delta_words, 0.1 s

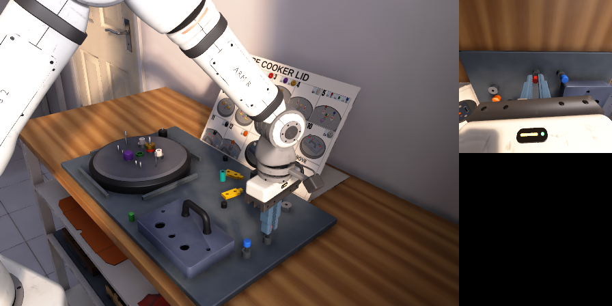R 94 496 605, 0 100 1, -68 1 -74, 11. Base. Camera 557, 1 48 87, 100 -3 0

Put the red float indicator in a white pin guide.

R left 9 up 20 away 8 close 11 B500500500
